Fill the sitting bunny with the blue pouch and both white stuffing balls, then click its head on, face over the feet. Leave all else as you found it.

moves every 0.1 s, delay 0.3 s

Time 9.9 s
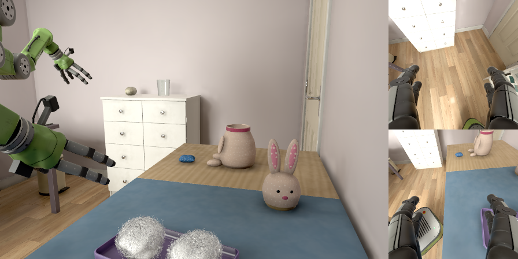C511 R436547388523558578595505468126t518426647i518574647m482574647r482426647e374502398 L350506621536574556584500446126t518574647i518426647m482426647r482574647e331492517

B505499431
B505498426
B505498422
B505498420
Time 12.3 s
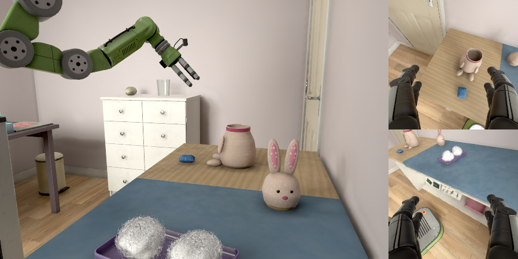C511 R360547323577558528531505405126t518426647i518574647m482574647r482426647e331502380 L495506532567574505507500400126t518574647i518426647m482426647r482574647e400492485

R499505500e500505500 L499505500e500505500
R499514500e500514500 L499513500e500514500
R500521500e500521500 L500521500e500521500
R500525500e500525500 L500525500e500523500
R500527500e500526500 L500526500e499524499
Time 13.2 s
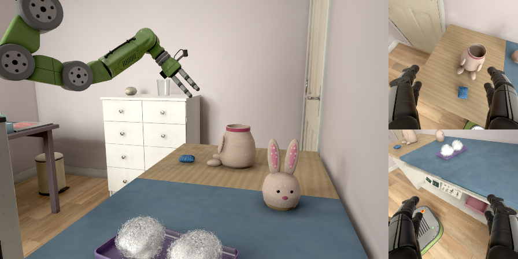C511 R360558323577558528531505405126t518426647i518574647m482574647r482426647e331513380 L495518532567574504507500400126t518574647i518426647m482426647r482574647e400503484

R500501501
hold
R499501500
hold
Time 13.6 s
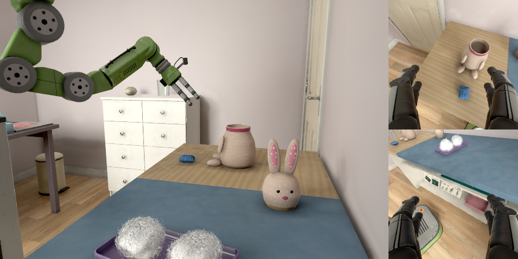C511 R360564323577558528531505405126t518426647i518574647m482574647r482426647e331520380 L495524532567574505507500400126t518574647i518426647m482426647r482574647e400510485

L499501500
L498505498
L496512495500501500500t500497500i500503500m500503500r500497500e496509497
L493523490500503501500t500491500i500509500m500509500r500491500
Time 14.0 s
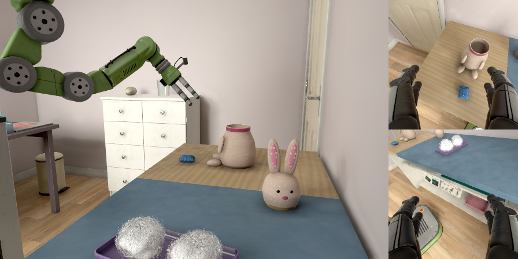C511 R360564323577558528531505405126t518426647i518574647m482574647r482426647e331520380 L495524532567574505507500400126t518574647i518426647m482426647r482574647e400510485

L490534485500504502500t500488500i500512500m500512500r500488500
L488540481500504502500t500490500i500511500m500511500r500489500
L487546479500505502500t500493500i500511500m500511500r500489500
L489550481500505502500t500495500i500511500m500511500r500489500
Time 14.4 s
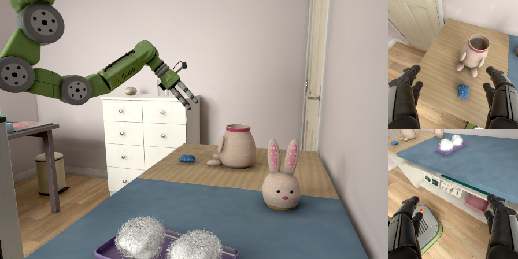C511 R360564323577558528531505405126t518426647i518574647m482574647r482426647e331520380 L494529530566575503505500400123t518570647i518430647m482430647r482570647e398513483

L493550485500505502500t500495500i500511500m500511500r500489500
L498544489500504502500t500494500i500504500m500504500r500496500
L501536492500503501500t500493500i500504500m500504500r500496500
L501524496500502501500t500492500i500504500m500504500r500496500
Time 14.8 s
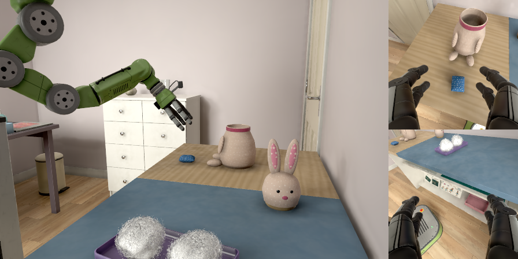C511 R360564323577558528531505405126t518426647i518574647m482574647r482426647e331520380 L489549521564577499498500400096t518558647i518445647m482445647r482555647e390520476

L500512498t500499500i500508500m500508500r500492500
L500504499t500488499i500525497m500525497r500475497
Lt500498500i500500499m500500499r500500499e502513502
Li500493500m500493500r500507500
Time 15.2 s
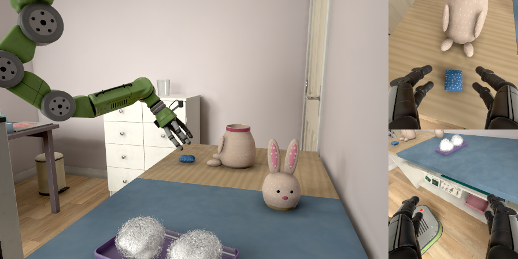C511 R360564323577558528531505405126t518426647i518574647m482574647r482426647e331520380 L489565517562578496493500400081t518549647i518452647m482452647r482548647e389524474

L500499501t500503500
hold
hold
hold
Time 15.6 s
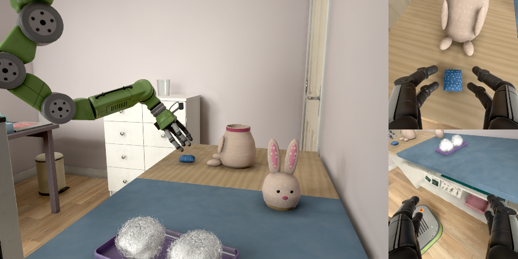C511 R360564323577558528531505405126t518426647i518574647m482574647r482426647e331520380 L489566517562578496493500400069t518545647i518459646m482459646r482541646e389526475

L500503500
L502508500
L504515500500501500500
L506520500t500497500i500503500m500503500r500497500
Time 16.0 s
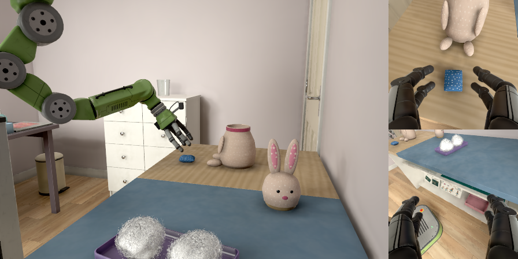C511 R360564323577558528531505405126t518426647i518574647m482574647r482426647e331520380 L489566517562578496493500400075t518546647i518454647m482454647r482546647e389526475

L507521499t500492500i500509500m500509500r500491500
L505519499t500488500i500512500m500512500r500488500
L503514500t500488500i500512500m500512500r500488500
L501507500t500488500i500512500m500512500r500488500
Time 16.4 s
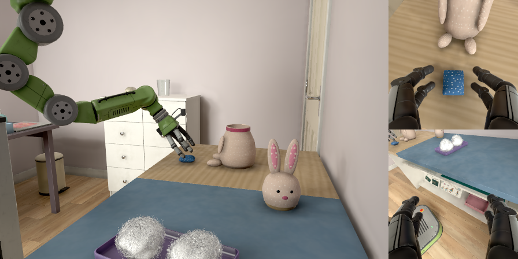C511 R360564323577558528531505405126t518426647i518574647m482574647r482426647e331520380 L491573517562579495492500400072t518544647i518456647m482456647r482544647e390528475

L500502500t500488500i500512500m500512500r500488500
Lt500488500i500512500m500512500r500488500
Lt500495500i500511500m500512500r500488500
Lt500495500i500505500m500506500r500494500
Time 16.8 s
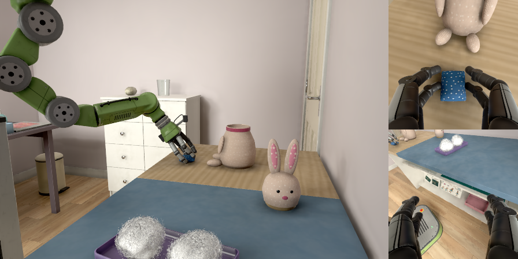C511 R360564323577558528531505405126t518426647i518574647m482574647r482426647e331520380 L493578517562579495492500400041t518528647i518471647m482470647r482530647e391529476

Li500504500m500508499r500497499
Lt500493498i500508497m500512496r500488496
Lt500485494i500521491m500525490r500474490
L500499500t500479490i500529485m500534484r500465484
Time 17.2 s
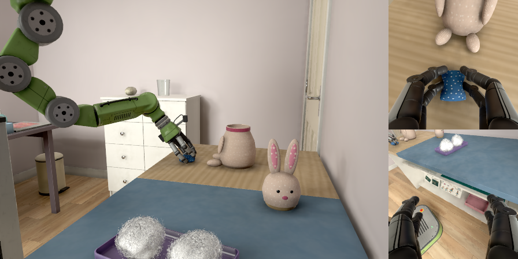C511 R360564323577558528531505405126t518426647i518574647m482574647r482426647e331520380 L493578517562578495492500400021t518519647i518481647m482476648r482525648e391529476

Re500499500 L500494500t500487494i500519491m500527488r500472488e500505500
L500488500t500510504i500487506m500496503r500503503
L501478500500499499500m500494503r500505503
L504467500499498498500m500496502r500503502
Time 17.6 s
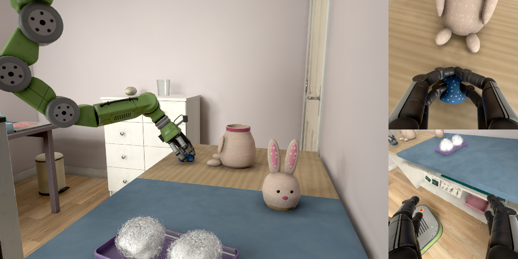C511 R360564323577558528531505405126t518426647i518574647m482574647r482426647e331520380 L493578517562579495492500400000t518507643i518496641m482487644r482513644e391529476

L508458498499497498500
L513453497500496498500m500504499r500496499
L519451496500496497500m500506498r500494498
L524452495500496497500m500507498r500493498
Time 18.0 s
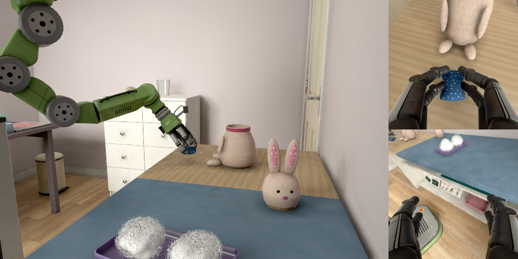C511 R360564323577558528531505405126t518426647i518574647m482574647r482426647e331520380 L494567517563577496495500400016t518517646i518484647m482477648r482522648e391529476

L531456494500496497500m500508498r500492498
L535460493500496497500m500509497r500492498
L535466493500496497500m500509497r500491497
L531472493500496497500m500510497r500490497
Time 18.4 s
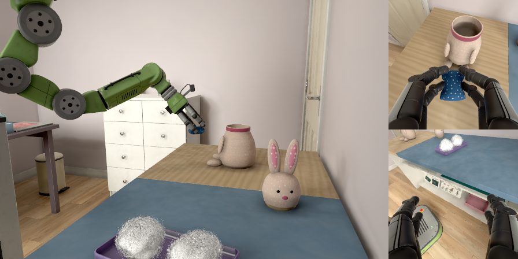C511 R360564323577558528531505405126t518426647i518574647m482574647r482426647e331520380 L503546515566575501501500400017t518517647i518483647m482478648r482522648e396523478

L522481494m500510497r500490497
L513488497500499499500m500510497r500490497
L505494499500499499500m500510497r500490497
Lm500510497r500490497
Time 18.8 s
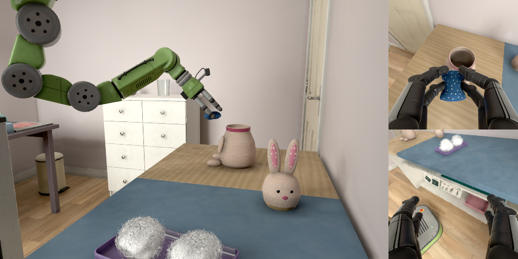C511 R360564323577558528531505405126t518426647i518574647m482574647r482426647e331520380 L518533512569572505507500400017t518517647i518483647m482480647r482520647e408517481

Lm500511497r500489497
Lm500511496r500489496
L500499500
L503499499
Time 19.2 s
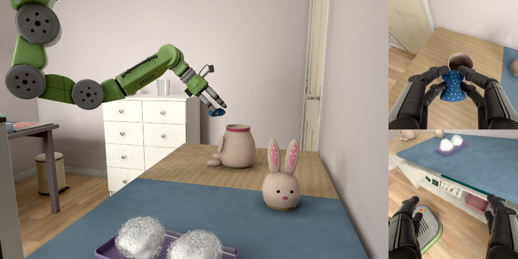C511 R360564323577558528531505405126t518426647i518574647m482574647r482426647e331520380 L520531511569572505508500400017t518517647i518483647m482481647r482519647e411516482

L508500498r500490496
L516502496r500490496
L524503495m500510497
L529506494
L530507493r500490497
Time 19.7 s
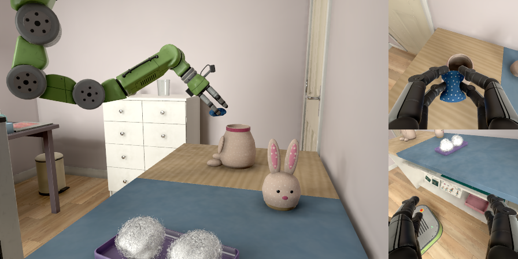C511 R360564323577558528531505405126t518426647i518574647m482574647r482426647e331520380 L522531511569572505508500400017t518517647i518483647m482482647r482517647e412515482

L524510494
L517512496t500503500i500497500m500508497r500493497
L509514498t500508500i500491500m500501497r500500498
L503513499t500513500i500486500m500494498r500507498
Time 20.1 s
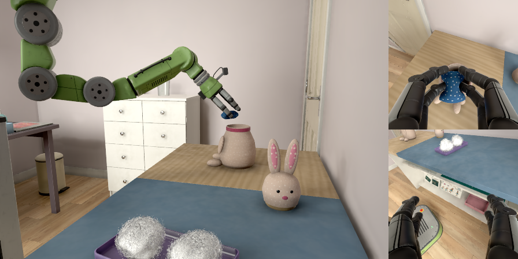C511 R360564323577558528531505405126t518426647i518574647m482574647r482426647e331520380 L534534508569572505508500400017t518517647i518483647m482482647r482517646e422513483

L500510499t500512500i500487500m500491498r500510499
L499507500m500491499r500509499
L499503500m500493500r500507500
Lm500495500r500505500
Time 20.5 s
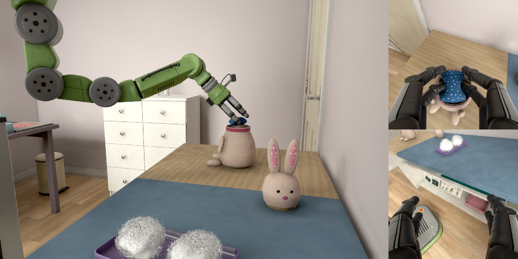C511 R360564323577558528531505405126t518426647i518574647m482574647r482426647e331520380 L540540507569572505508500400033t518525647i518476647m482478646r482522646e425514483

Lm500497501r500502501
hold
hold
Lm500500502
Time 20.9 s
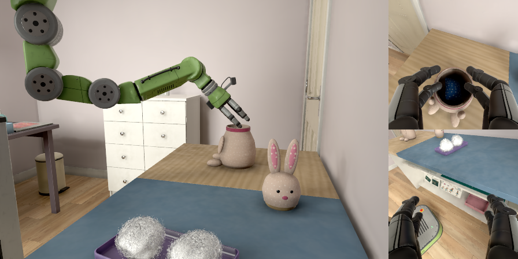C511 R360564323577558528531505405126t518426647i518574647m482574647r482426647e331520380 L540542507569572505508500400049t518532647i518468647m482469645r482532645e425515483

hold
L499496500
L499492499t500503500i500497500m500496501r500503501
L498484495500501500500t500508500i500492500m500491500r500508501
L496479489500502500500t500508500m500492499r500508500
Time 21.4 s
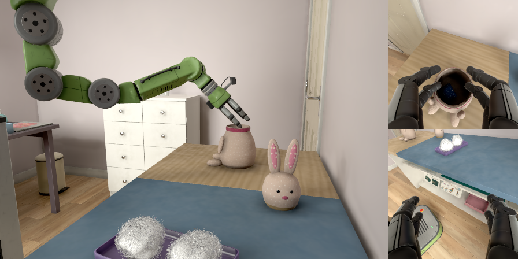C511 R360564323577558528531505405126t518426647i518574647m482574647r482426647e331520380 L540542507569572505508500400049t518532647i518467647m482468647r482533646e425515483

L494477478500503500500
L492479466500505500500t500501500m500499499r500502500
L490485456500507501500t500506500i500494500m500494500r500506500
L489492450500507501500t500511500i500489500m500489500r500511500
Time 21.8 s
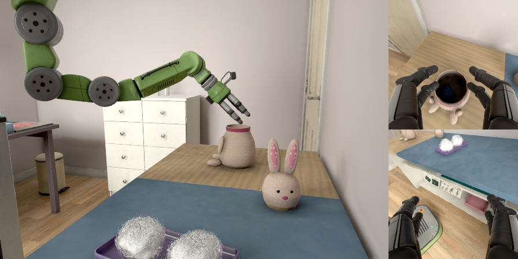C511 R360564323577558528531505405126t518426647i518574647m482574647r482426647e331520380 L539536505569572504506500400061t518539647i518462647m482461647r482539647e425513482

L488497448500507501500t500514500i500485500m500485500r500514500
L486500447500508501500
L483502448499508501500
L482503449499508501500
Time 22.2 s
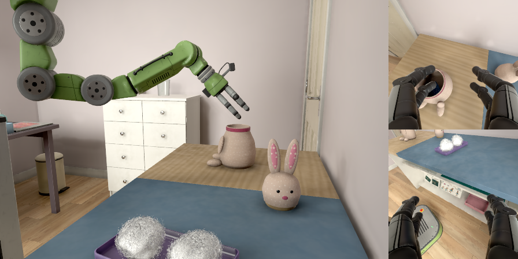C511 R360564323577558528531505405126t518426647i518574647m482574647r482426647e331520380 L536530487569572499498500400075t518546647i518455647m482455647r482546647e421512477

L481504449500508501500
L480506450500508501500
L478507451499508501500
L476509451499508501500
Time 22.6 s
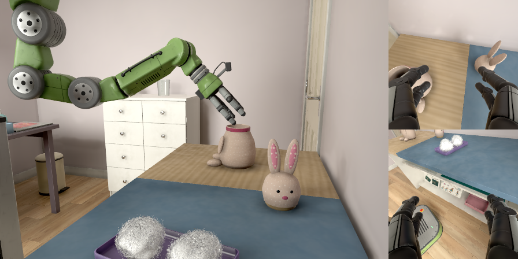C511 R360564323577558528531505405126t518426647i518574647m482574647r482426647e331520380 L529531464568573491487500401095t518556647i518444647m482444647r482555647e415514470

L475509453500507500500
L474509454500508500500
L472510454499508501500
L470511455499508501500
